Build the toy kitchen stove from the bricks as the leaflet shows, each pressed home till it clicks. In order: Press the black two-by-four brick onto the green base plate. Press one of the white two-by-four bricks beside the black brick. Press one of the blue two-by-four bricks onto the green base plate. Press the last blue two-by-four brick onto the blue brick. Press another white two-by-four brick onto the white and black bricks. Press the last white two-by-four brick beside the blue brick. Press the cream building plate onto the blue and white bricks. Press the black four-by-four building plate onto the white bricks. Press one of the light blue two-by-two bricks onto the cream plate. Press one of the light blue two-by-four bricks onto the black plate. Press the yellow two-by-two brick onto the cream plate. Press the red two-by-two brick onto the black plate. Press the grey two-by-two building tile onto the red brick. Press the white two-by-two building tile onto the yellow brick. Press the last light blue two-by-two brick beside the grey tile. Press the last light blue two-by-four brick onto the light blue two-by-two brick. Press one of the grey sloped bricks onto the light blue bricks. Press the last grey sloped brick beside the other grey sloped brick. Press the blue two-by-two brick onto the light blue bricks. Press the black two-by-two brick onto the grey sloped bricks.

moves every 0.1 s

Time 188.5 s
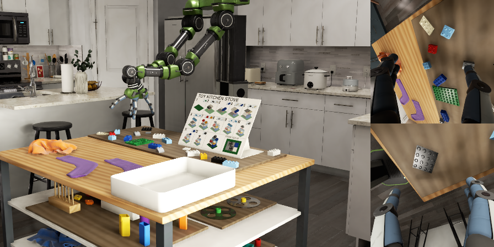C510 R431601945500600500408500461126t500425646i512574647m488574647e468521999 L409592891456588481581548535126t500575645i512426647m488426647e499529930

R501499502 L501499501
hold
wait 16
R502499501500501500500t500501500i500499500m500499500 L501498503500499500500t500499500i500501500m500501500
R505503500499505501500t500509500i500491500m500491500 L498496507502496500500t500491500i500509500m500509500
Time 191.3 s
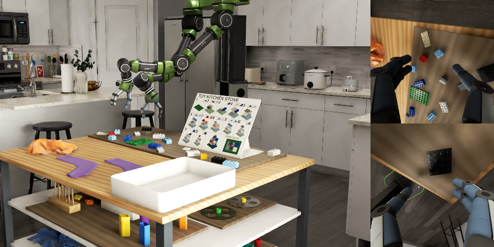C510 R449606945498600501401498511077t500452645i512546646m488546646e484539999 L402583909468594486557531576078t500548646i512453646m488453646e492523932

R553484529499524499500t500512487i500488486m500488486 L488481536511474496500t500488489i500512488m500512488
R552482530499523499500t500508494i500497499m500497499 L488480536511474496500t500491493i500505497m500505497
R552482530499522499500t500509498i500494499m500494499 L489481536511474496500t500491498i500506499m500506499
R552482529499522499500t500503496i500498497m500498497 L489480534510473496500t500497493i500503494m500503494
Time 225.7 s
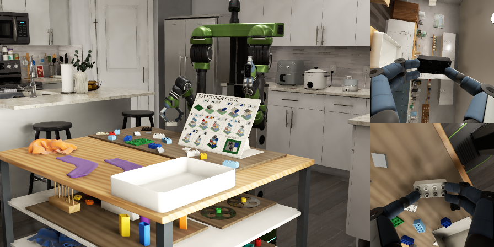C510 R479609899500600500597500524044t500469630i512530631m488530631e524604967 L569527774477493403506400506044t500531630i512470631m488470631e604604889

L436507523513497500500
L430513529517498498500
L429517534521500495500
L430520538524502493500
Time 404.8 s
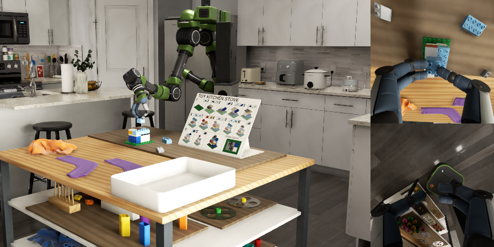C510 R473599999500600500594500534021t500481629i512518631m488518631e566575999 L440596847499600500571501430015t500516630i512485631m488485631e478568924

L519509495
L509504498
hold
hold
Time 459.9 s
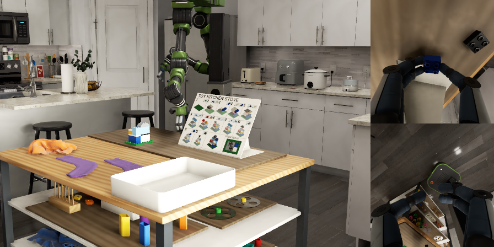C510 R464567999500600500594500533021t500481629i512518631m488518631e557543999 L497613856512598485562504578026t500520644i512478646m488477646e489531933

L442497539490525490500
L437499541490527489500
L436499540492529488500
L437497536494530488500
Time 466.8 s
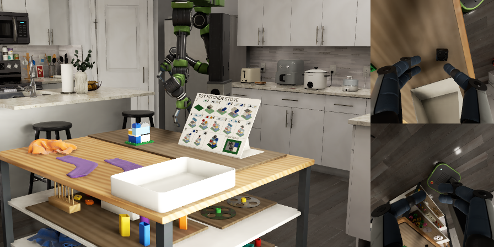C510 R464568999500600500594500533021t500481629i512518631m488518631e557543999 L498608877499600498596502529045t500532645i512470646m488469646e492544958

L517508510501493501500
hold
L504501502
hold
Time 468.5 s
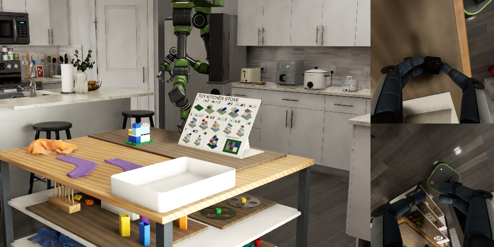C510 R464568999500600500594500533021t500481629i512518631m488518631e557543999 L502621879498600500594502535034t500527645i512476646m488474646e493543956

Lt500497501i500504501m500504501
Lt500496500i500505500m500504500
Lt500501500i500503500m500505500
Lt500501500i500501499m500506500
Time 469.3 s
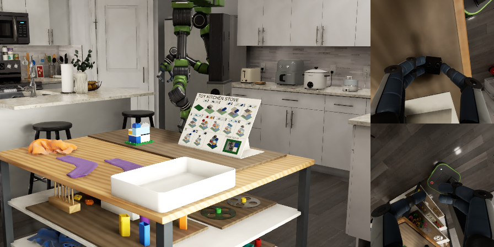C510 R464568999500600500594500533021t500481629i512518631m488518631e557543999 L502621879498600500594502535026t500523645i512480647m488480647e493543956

L501489501
L501479501t500478491
L498472500500501500500m500518493
L485468496499505496500
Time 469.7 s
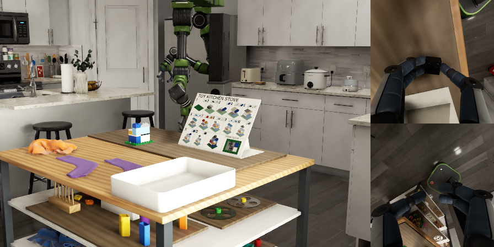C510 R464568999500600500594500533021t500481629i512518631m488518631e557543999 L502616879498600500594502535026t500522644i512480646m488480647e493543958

L469469492499511492500
L453471487500517489500
L444473482501522489500
L442472475502526494500
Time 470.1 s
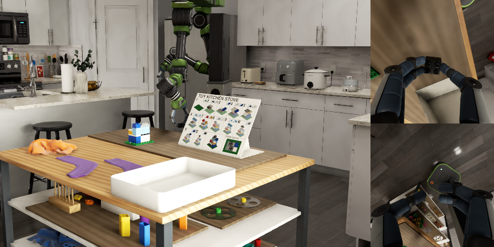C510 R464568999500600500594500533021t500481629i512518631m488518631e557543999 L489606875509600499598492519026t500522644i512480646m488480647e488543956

L446470470503528501500
L452467466503530507500
L455466465503531510500
L455466464503531508500
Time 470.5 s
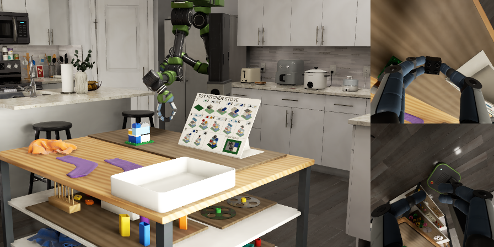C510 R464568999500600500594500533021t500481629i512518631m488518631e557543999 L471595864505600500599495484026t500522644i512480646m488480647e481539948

L452468464502531506500
L449474462501532503500
L448483462500532503500
L453493465500528502500
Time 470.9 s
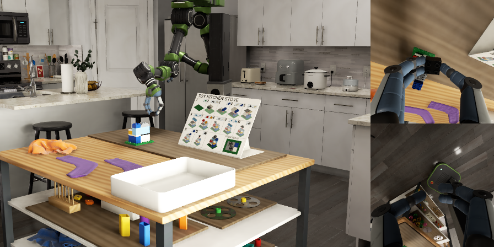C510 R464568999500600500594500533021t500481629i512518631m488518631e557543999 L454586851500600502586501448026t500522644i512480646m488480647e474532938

L462502472500523502500
L475505481499515502500
L486505489499509502500
L494503496
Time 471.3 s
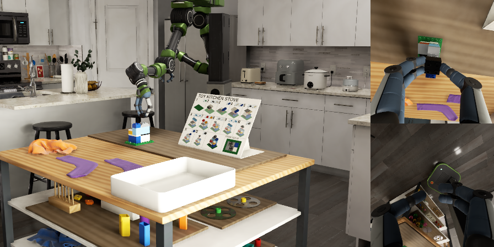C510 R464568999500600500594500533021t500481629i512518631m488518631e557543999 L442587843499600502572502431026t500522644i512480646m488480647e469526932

L499501499
hold
L501499501500500500500
hold
L501500501
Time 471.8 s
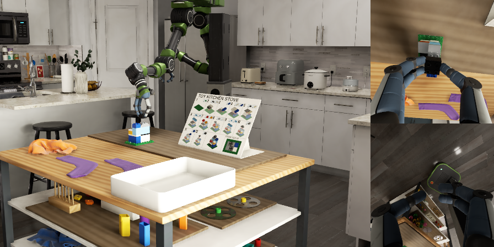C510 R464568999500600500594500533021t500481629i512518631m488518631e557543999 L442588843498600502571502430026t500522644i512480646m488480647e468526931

L502505501
L503511501501499500500
L503513501
L502512501
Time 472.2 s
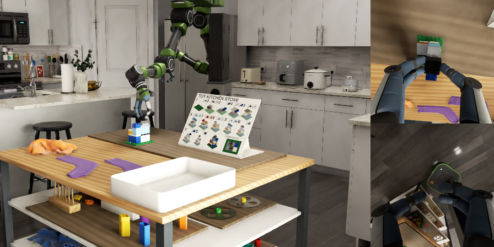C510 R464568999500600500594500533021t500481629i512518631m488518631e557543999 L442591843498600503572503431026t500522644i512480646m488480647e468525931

L501509501
L501507501
L501505501
L502506502
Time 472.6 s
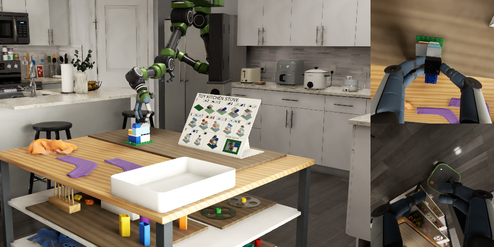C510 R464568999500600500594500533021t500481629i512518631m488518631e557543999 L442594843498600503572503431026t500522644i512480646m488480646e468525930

L502508503
L502510503
L502511503t500479492
L501510503
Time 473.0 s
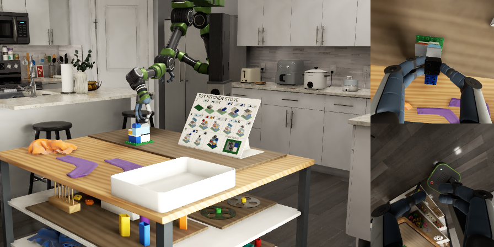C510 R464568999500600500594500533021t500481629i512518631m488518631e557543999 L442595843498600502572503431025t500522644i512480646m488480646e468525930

L502510504
hold
hold
L501506503t500483494i500514496m500513496
L501502502t500494498i500505499m500505499
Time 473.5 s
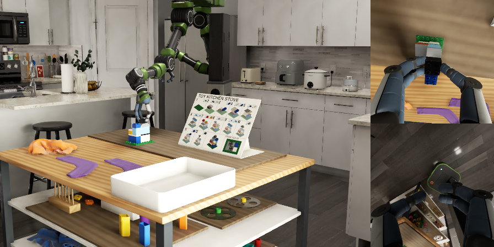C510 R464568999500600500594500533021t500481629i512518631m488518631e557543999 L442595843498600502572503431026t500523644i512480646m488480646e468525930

L501501501t500501500i500499500m500499500
L501500501t500502500i500498500m500498500
L501499501t500503500i500497500m500497500
L501496501t500504500i500496500m500496500
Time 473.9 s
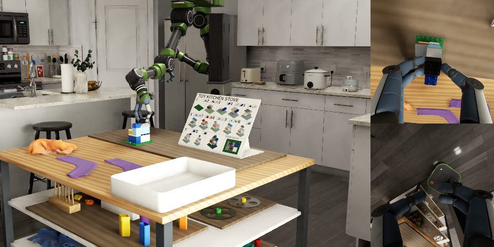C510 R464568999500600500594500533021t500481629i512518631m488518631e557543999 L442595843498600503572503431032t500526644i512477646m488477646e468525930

L501491501t500505500i500494500m500494500
L501486501t500503501
L501480502
L502474503t500504501i500494500m500495500
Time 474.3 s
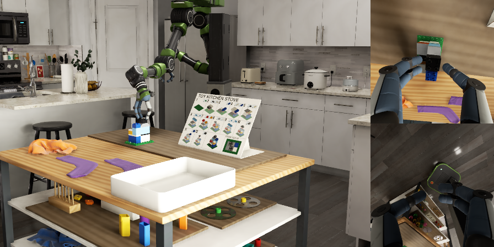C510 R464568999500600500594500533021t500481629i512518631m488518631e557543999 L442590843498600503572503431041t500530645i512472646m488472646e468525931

L505471510t500512500i500487500m500487500
L509471520t500514500i500486500m500486500
L513474533
L516478543m500494500
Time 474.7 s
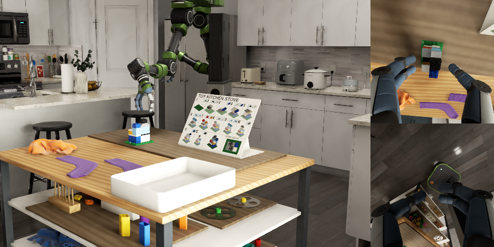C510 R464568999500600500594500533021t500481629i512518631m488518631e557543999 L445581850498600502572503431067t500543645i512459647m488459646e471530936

L518481548
L519483549
L517486544
L514489536
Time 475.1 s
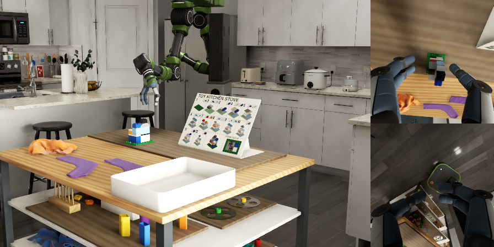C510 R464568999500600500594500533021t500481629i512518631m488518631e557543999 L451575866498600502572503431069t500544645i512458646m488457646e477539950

L509492525
L506495515
hold
L502499503
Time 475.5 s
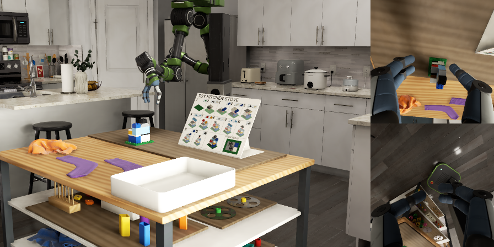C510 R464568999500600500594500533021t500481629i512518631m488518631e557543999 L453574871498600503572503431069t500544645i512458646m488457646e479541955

hold
hold
hold
hold
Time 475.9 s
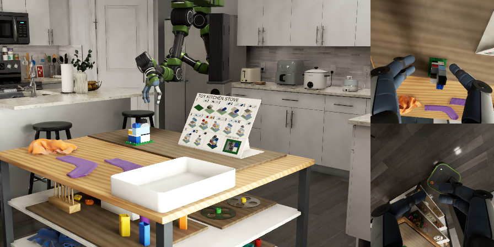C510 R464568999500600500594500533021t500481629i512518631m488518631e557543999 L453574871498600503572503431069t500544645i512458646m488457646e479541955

hold
hold
hold
hold
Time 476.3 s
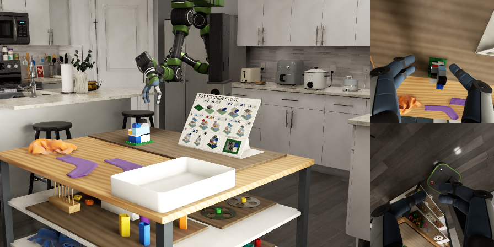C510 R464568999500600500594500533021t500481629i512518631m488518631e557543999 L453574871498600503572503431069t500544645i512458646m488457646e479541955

done
